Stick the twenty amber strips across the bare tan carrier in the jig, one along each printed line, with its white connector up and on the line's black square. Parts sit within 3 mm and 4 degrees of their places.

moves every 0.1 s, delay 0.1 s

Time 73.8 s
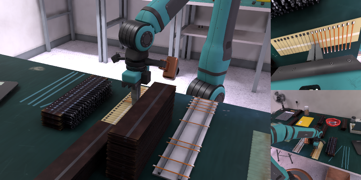C528 R500617448500600500543500590004

hold
R500499501
hold
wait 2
R501495500
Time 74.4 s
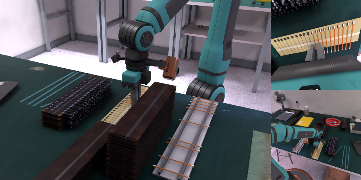C528 R500617448500600500543500591010

R500490500
R499480497
R498472494
R499463487
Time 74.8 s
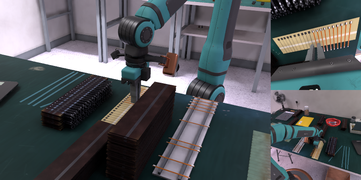C528 R500611447500600500543500590010

R499457481
R501454473
R504454468
R508457462
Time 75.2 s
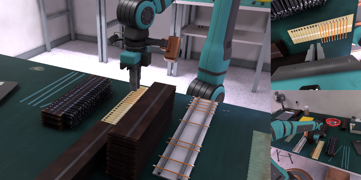C528 R500595437500600500543500590010

R512460457
R517467452
R522474448
R527484445
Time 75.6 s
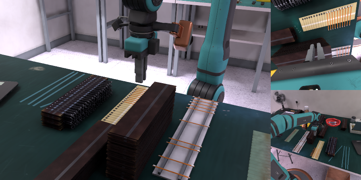C528 R505582420500600500543500590010

R529492443
R529501443
R528508444
R525518446
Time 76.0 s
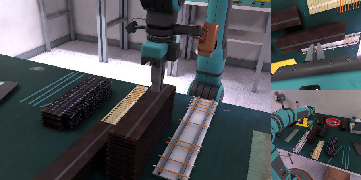C528 R516581398500600501543499590010

R521527449
R515535453
R510541458
R505545464
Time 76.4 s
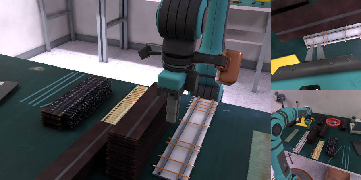C528 R522593380500600501543499590010

R502546469
R500543475
R499538481
R499527488
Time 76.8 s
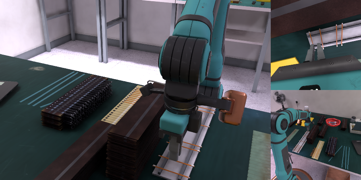C528 R522609370500600501543499590010

R499518494
R499509498
R500506500
hold
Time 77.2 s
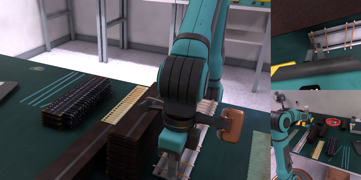C528 R522615368500600500543500590010

hold
hold
R500499501500500500490
hold
hold
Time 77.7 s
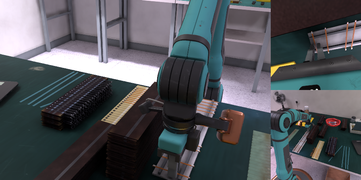C528 R522615368500600500543500590003

hold
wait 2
R500495500
R501489501
R505477504
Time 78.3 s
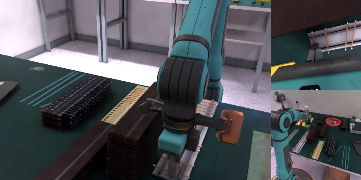C528 R522614368500600500543500590002

R511466507
R515455513
R516450519
R510448528
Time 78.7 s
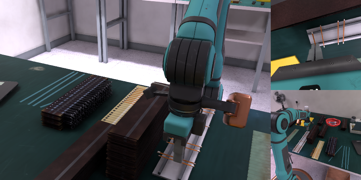C528 R526601371500600500543500591002

R502450534
R490456541
R480464546
R470474550
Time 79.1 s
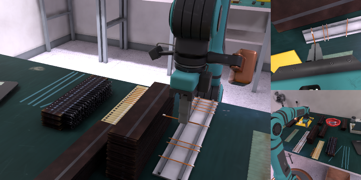C528 R525584384500600500542500591002

R465482551
R461491551
R460497551
R459504551
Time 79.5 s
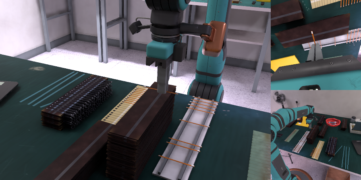C528 R512578403501600499542500591002

R461510551
R464518551
R469525550
R478536547
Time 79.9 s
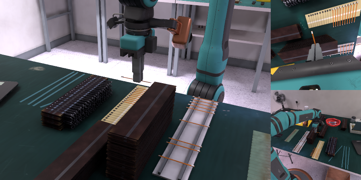C528 R498582422501600499542500591002

R488544544
R499550539
R507552534
R512550527
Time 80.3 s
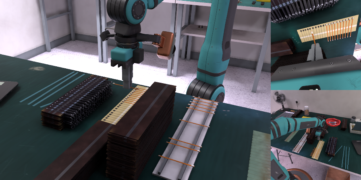C528 R494599437501600500543500591002

R513544521
R511532513
R508521508
R504511503
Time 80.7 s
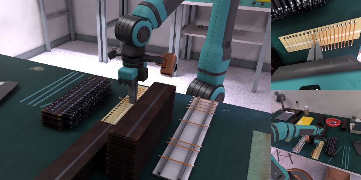C528 R498615444500600500543500591002

R502505501
R501502501
R501500501
hold
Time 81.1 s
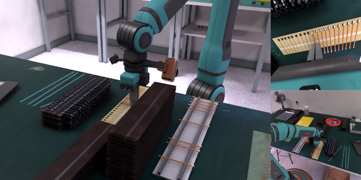C528 R499617445500600500543500590002

hold
R500499500500500500510
R500499501500500500508
hold
R501499501
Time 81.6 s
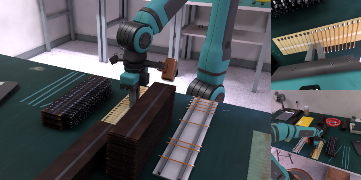C528 R499617445500600500543500590010

hold
hold
R500495500
R500489500
R500478497
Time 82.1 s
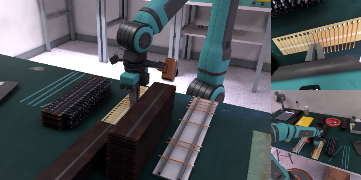C528 R499616445500600500543500590010

R499468494
R500458487
R502452481
R506449474
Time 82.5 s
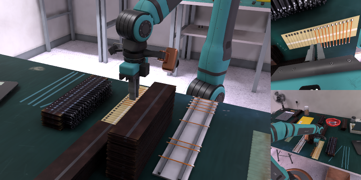C528 R499604441500600500543500590010

R509449469
R515454463
R520460457
R525470452
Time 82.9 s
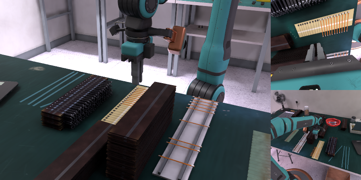C528 R502586429500600500543500590010

R529480449
R532492447
R533501446
R532512447
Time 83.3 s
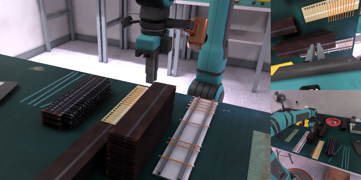C528 R513579410500600501543499590010

R529522449
R524534453
R518543457
R512549463
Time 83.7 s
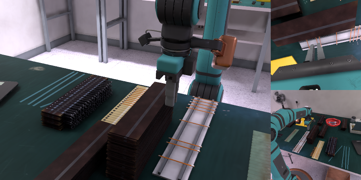C528 R523588391500600501543499590010

R508551469
R505548475
R502542481
R501531488
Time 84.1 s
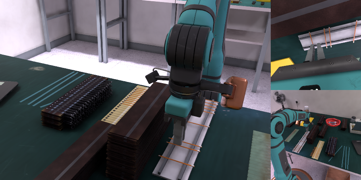C528 R526607379500600501543499590010

R500520494
R500511499
R500506500
hold
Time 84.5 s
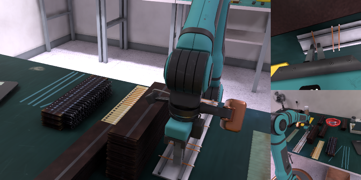C528 R526615377500600500543500590010

hold
hold
R500499501500500500490
hold
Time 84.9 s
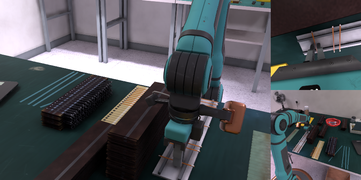C528 R526615377500600500543500590010

hold
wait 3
R501495501
R501489501
R503478502500506500500
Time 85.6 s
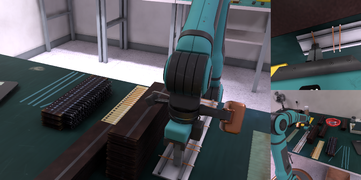C528 R526614377500600500543500590002

R506469505500514500500
R508459509500523500500
R507453514500530500500
R503450520500537500500
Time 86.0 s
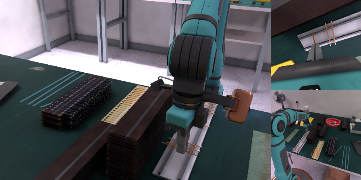C528 R528602379500600500560500580002

R498451526500543500500
R489455533500546501500
R480462539500548501500
R471471545500550500500
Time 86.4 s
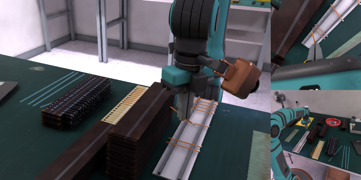C528 R526585389500600500594500535002

R465479548500551500500
R461488550500551501500
R460495550501552501500
R460504550501552501500
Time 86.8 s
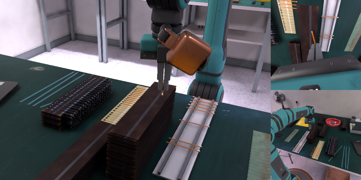C528 R513578407501600499595499469002

R461512550501552501500
R464522549501552501500
R469529546501553501500
R477538541501552501500
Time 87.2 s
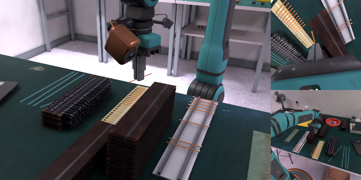C528 R499583425501600499554499416002

R485545537501550501500
R493550531501547501500
R498550526501543501500
R502547520501537501500
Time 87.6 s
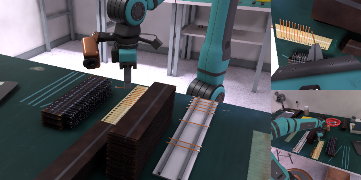C528 R493600438501600499491499400002

R504541516501529501500
R505530510500518501500
R504519506500509500500
R502510502
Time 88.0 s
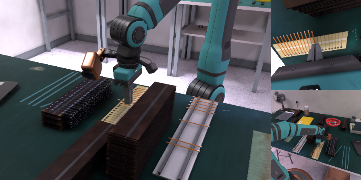C528 R495615443500600500458500409002

R501506501
hold
hold
hold
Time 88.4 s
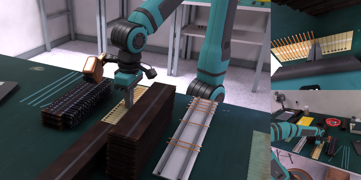C528 R495617443500600500457500410002

R500499500500500500510
R500499500500500500508
hold
R501499501
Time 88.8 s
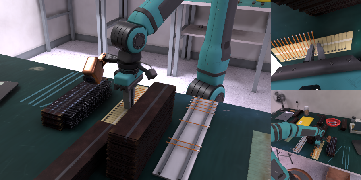C528 R495617443500600500457500410012

hold
hold
hold
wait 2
R501495501
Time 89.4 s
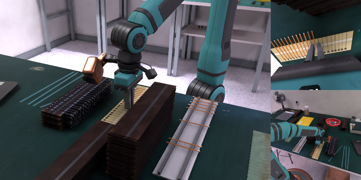C528 R495617443500600500457500410010

R501489500500499500500
R500478498500494500500
R500467495500486501500
R501456491500477501500
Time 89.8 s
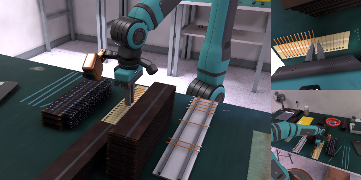C528 R495610443500600500464500407010

R504450487500468500500
R508448481500459500500
R513449476500452499500
R521454470500447499500
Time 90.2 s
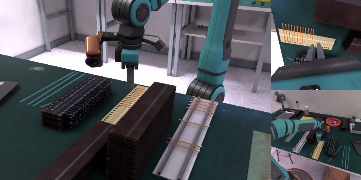C528 R497591436499600500513501401010

R528461465500443499500
R536471460499440500500
R542480458499438499500
R545491456500438499500
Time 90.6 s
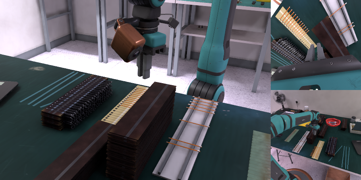C528 R509579422499600500579501438010

R546500455500438499500
R544511456500438499500
R540521458499438498500
R533533462500440498500
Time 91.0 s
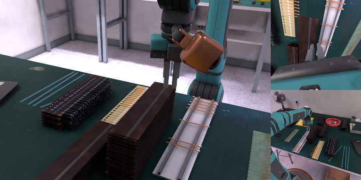C528 R525582405499600501599501515010

R524542466499443499500
R516549473499449499500
R509552478500455499500
R503550484500463499500
